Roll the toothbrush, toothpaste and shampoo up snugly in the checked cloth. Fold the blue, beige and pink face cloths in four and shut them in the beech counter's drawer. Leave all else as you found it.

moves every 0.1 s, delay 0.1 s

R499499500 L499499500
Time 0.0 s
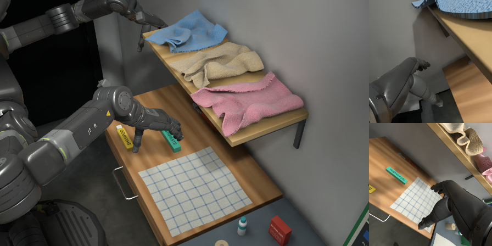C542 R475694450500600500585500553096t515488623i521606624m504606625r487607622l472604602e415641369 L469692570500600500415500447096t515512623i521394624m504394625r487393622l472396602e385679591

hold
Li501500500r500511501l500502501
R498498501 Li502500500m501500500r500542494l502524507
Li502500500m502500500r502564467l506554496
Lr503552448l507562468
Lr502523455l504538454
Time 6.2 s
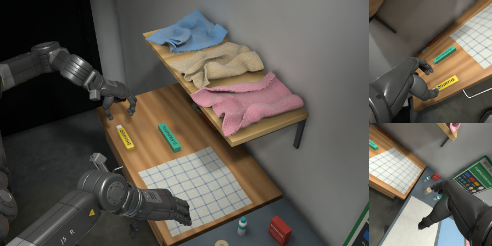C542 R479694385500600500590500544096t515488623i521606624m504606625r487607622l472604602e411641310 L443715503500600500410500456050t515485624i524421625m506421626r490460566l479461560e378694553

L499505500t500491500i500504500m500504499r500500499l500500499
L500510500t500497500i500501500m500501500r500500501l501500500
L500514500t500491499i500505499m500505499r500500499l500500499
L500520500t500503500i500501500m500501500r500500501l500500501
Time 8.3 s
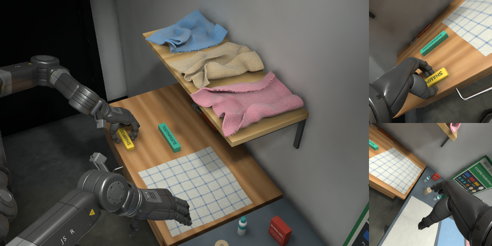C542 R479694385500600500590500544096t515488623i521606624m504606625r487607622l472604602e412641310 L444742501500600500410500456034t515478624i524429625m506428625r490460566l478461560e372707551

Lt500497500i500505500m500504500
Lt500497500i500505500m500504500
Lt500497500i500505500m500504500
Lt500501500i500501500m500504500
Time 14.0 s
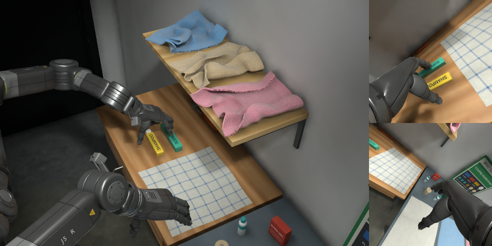C542 R479694385500600500590500544096t515488623i521606624m504606625r487607622l472604602e412641310 L471734496500600500410500456095t515508624i524398626m507398625r490459564l479461560e392703539

L503496503r500501501
L503496503
L503497503r500500501
L503498502r500500501
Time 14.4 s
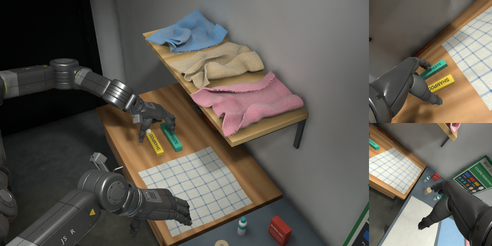C542 R479694385500600500590500544096t515488623i521606624m504606625r487607622l472604602e412641310 L472733497501600500410501456096t515509624i524397625m507397625r490460565l479461560e393702539

L503499502
L503499503
L503500503
L503501502
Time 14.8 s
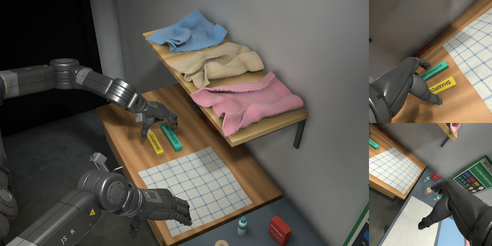C542 R479694385500600500590500544096t515488623i521606624m504606625r487607622l472604602e412641310 L474733498501600500410501456096t515509624i524397625m507397625r490460566l479461560e393702539

L503501502
L502502502
L501502502
L500503502
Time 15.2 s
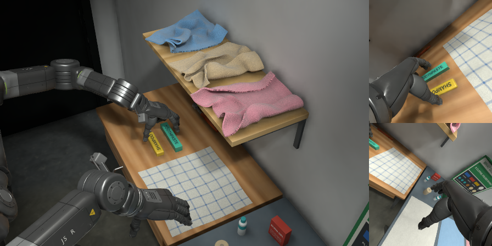C542 R479694385500600500590500544096t515488623i521606624m504606625r487607622l472604602e412641310 L476734498500600500410500456096t515509624i524397625m507397625r490460566l479461560e394702539

L500504501
L499506501
L499507500e500501501
L499509501e499501501
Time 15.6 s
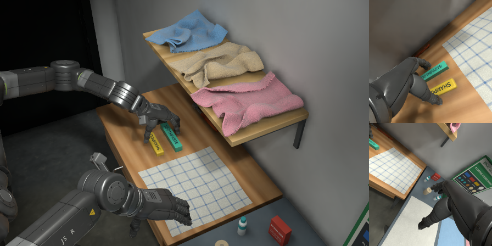C542 R479694385500600500590500544096t515488623i521606624m504606625r487607622l472604602e412641310 L476736499501600500410500456096t515509624i524397625m507397625r490460566l479461560e394703538

L499510501
L499510500
L499508500
L499505500
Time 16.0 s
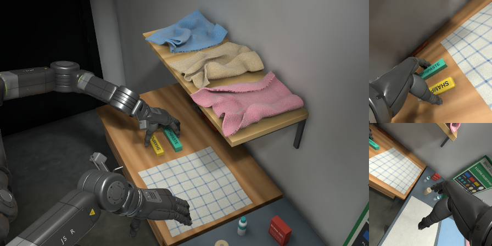C542 R479694385500600500590500544096t515488623i521606624m504606625r487607622l472604602e411641310 L476741499501600500410500456096t515509624i524397625m507397625r490460566l479461560e393704539

hold
hold
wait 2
Lt500495501i500505501m500503500
Lt500492501i500507501m500505500
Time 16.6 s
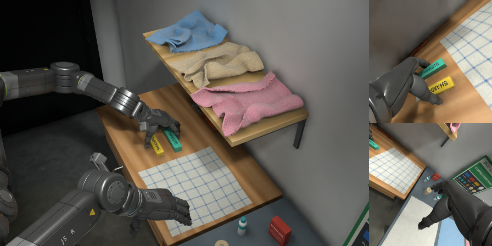C542 R479694385500600500590500544096t515488623i521606624m504606625r487607622l472604602e412641310 L476742499501600500410501456096t515509624i524397625m507397625r490460566l479461560e393705538

Lm500505500
Lt500495500i500504500m500505500
Lt500496500i500503500m500505500
Lt500496500i500503500m500505500
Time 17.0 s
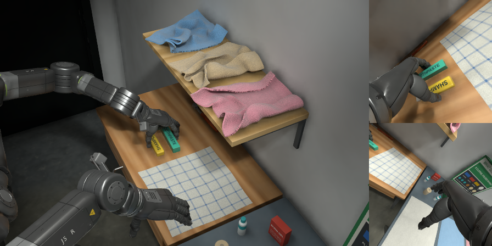C542 R479694385500600500590500544096t515488623i521606624m504606625r487607622l472604602e412641310 L476742499501600500410501456082t515501625i524405626m506404625r490460566l479461560e393705538

Lt500496500i500503500m500505500
Lt500496500i500503500m500505500
Lt500496500i500503500m500505500
Lt500496500i500503500m500505500
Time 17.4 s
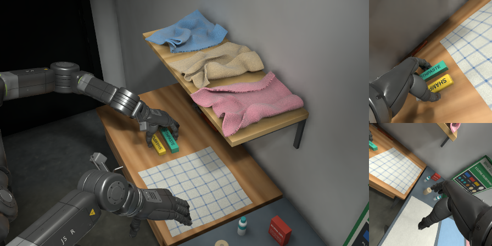C542 R479694385500600500590500544096t515488623i521606624m504606625r487607622l472604602e412641310 L476742499501600500410501456072t515496625i524408626m506410625r490460566l479461560e393705538

Lt500496500i500503500m500505500
Lt500496500i500503500m500505500
Lt500496500i500503500m500505500
Lt500496500i500504500m500505500
